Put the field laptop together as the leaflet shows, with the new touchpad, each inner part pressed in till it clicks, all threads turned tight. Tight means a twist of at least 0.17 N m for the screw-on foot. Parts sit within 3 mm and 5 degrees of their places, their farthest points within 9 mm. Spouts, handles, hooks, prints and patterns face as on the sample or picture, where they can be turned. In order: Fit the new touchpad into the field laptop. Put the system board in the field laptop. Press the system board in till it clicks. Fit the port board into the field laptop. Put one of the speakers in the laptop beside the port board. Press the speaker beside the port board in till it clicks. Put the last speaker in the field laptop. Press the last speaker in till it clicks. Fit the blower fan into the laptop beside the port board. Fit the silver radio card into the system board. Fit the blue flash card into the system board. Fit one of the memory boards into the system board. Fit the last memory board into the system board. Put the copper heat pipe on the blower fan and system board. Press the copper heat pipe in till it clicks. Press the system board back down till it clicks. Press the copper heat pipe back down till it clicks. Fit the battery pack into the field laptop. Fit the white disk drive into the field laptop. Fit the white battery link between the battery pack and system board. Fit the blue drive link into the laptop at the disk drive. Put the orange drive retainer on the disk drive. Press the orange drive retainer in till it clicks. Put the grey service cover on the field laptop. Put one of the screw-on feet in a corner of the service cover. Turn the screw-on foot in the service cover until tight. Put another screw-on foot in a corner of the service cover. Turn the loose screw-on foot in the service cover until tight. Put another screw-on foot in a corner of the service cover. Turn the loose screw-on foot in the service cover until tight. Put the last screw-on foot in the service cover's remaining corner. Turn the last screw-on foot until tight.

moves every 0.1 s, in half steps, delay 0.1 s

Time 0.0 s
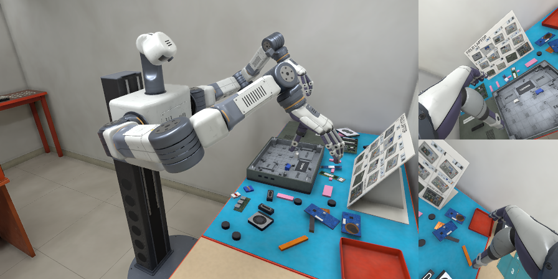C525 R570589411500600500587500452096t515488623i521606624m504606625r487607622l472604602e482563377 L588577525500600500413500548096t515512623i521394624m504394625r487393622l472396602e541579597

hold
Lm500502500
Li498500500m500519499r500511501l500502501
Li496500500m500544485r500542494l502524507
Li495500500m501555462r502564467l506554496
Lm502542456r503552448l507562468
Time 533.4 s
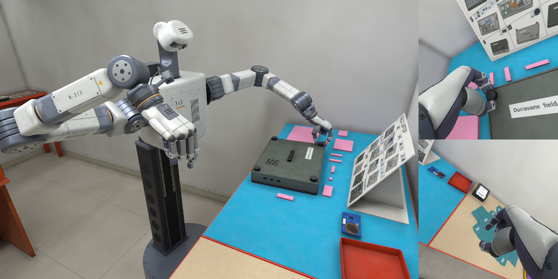C525 R483576382500600500586500449015t515525625i515568625m506543574r490541566l478539560e385558396 L628642533500600501404499527020t515471624i524435625m506437625r490457556l478459551e564576611

L500502500497578499500
L500502500497574499500
L500502500499572498500
L500502500500572500500
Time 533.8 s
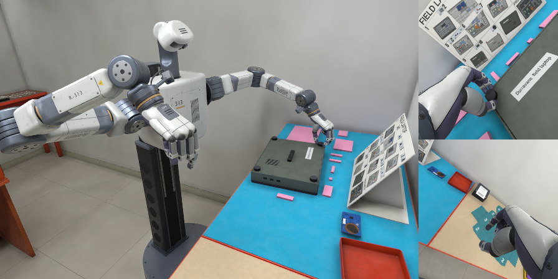C525 R483576381500600500586500449015t515525625i515568625m506543574r490541566l478539560e385558396 L628642533500600500431500572020t515471624i524435625m506437625r490457556l478459551e561577614

L500502500500578500500
L500502500500582500500
L500502500500592500500t500484495i499510497e544484446
L500502500500602500500
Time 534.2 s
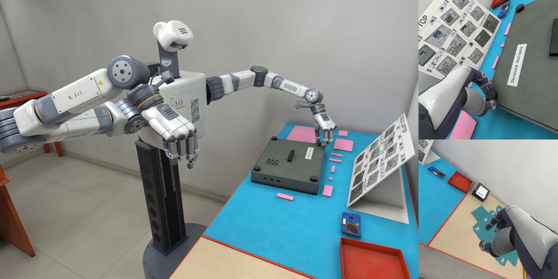C525 R483576381500600500586500449015t515525625i515568625m506543574r490541566l478539560e385558396 L628642533500600500481500598020t515471624i524435625m506437625r490457556l478459551e567575607

L502502499500614500500
L502502499500620500500e566492392
L502502499500624500500
L500502500500624500500e554496378
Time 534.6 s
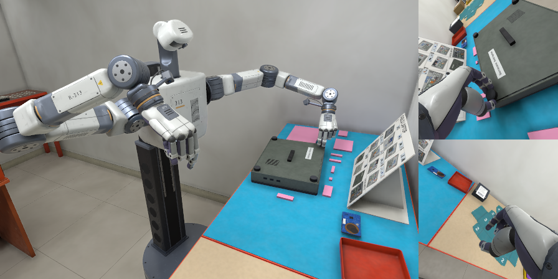C525 R483576381500600500586500449015t515525625i515568625m506543574r490541566l478539560e385558396 L628642533500600500553500585020t514470624i524435625m506436625r490457556l478459551e579573589

L500502500500624500500
L500502500502624499500t502485496
L500502500502624499500e522496405
L500502500502616499500
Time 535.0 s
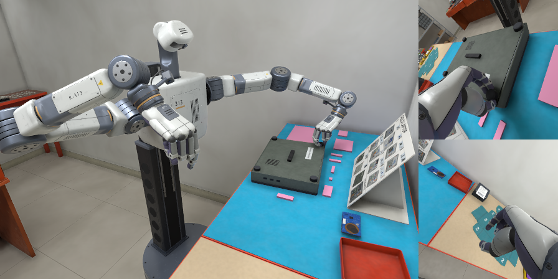C525 R483576381500600500586500449015t515525625i515568625m506543574r490541566l478539560e385558396 L628642533500600499596500529020t514471624i524435625m506436625r490457556l478459551e585574573

L501500502502578499500
L501502502502538499500
hold
L503502501
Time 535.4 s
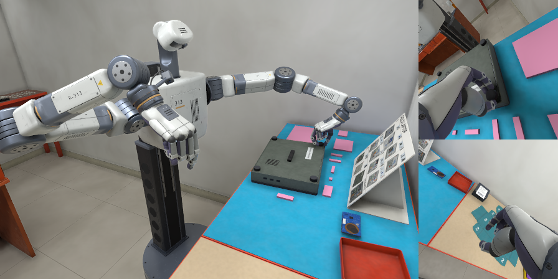C525 R483576381500600500586500449015t515525625i515568625m506543574r490541566l478539560e385558396 L628642532500600500597500474020t514471624i524435625m506437625r490457556l478459551e587573564

hold
hold
Lt501492498i499505499m500504499
L503502501500498500500t500501500i500501500m500501500
L503502501500496500500t500502500i500498500m500498500
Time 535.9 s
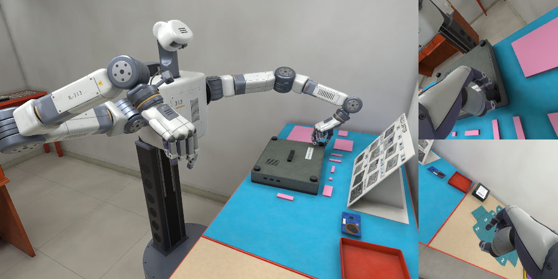C525 R483576381500600500586500449015t515525625i515568625m506543574r490541566l478539560e385558396 L628642532500600500597500474020t514471624i524435625m506436625r490457556l478459551e587573564

L503504501500486500500t500504500i500496500m500496500
L503504501502452499500t500507500i500493500m500492500r500501502l500501502
L503502501500414500500t501506500i500493500m500492500r500503503l501503503e491506543
L501500502499390498500i499495500m500493500r500502506l501502505
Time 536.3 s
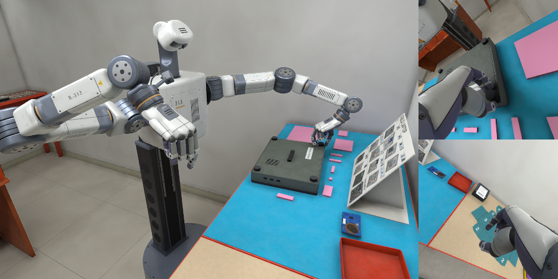C525 R483576381500600500586500449015t515525625i515568625m506543574r490541566l478539560e385558396 L628643533500600501600500493032t514477624i524429625m506431625r490458557l478459552e587574567

L501500502499382498500t501501500m500495500r500501504l501501503
L501500502500382500500i499501500l500500502e467498604
L501502502498382501500r500500502l500500502
L501502502498382501500i500501501r500500502
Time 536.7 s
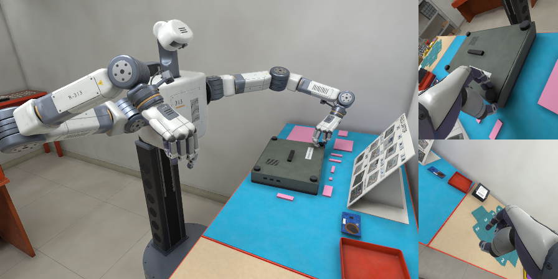C525 R483576381500600500586500449015t515525625i515568625m506543574r490541566l478539560e385558396 L628643533500600501577499564038t515479624i523427625m506425625r490460561l478461556e581574585

L499500503499382498500m501501501r500500502
L499500503499384498500r500500502l501500502
L500502500499388498500m500502500r500500502
L503504501499396498500m498503500r500500502
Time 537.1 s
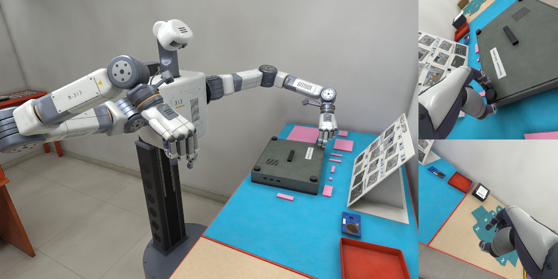C525 R483576381500600500586500449015t515525625i515568625m506543574r490541566l478539560e385558396 L628642533499600501510499599038t515479624i523428626m508425625r490460564l479461558e569575605

L502504499500406500500m499503500
L500504500500414500500m500502500r500500501
L500502500499418498500i500499500
L499502498499420498500
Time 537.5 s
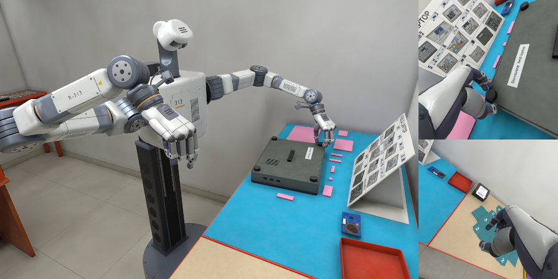C525 R483576381500600500586500449015t515525625i515568625m506543574r490541566l478539560e385558396 L628642533499600500457499590036t515479624i524428626m506428625r490460566l479461559e563576612

L500502500500420500500
L500502500500418500500
L500502500502410499500
L499502498502406499500
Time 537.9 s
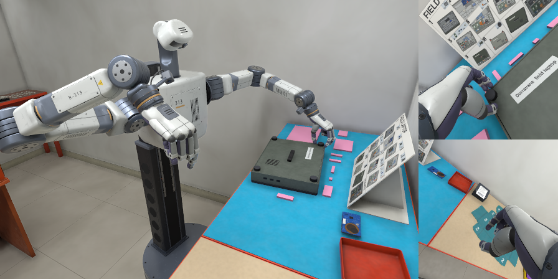C525 R483576381500600500586500449015t515525625i515568625m506543574r490541566l478539560e385558396 L628642533500600500413500550036t514479624i524428626m506428625r490460566l479461559e562576613

Re501500502 L499502498502396499500e546486450
L499502498500388500500t501500500
L500502500500384500500
L500502500503382501500
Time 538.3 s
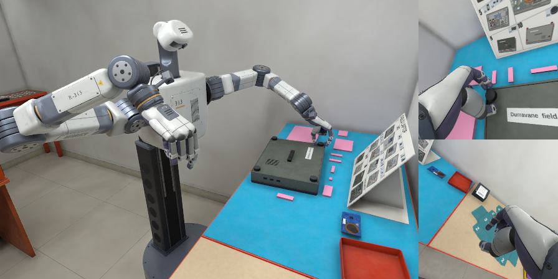C525 R483576381500600500586500449015t515525625i515568625m506543574r490541566l478539560e385558397 L628642533500600499401500483038t515479624i524428626m507424626r490460566l479461559e572573602

L497502499503380501500e561476395
L498502496503380501500
L501502497503380501500
L501502497502382504500e534500409
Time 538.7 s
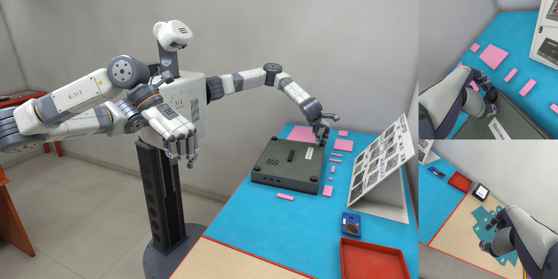C525 R483576381500600500586500449015t515525625i515568625m506543574r490541566l478539560e385557397 L628642533501600499442500419036t515479624i524427626m507428625r490460566l479461559e582571584

L499502498501382502500
L499502498501390502500
L498502496501426502500
hold
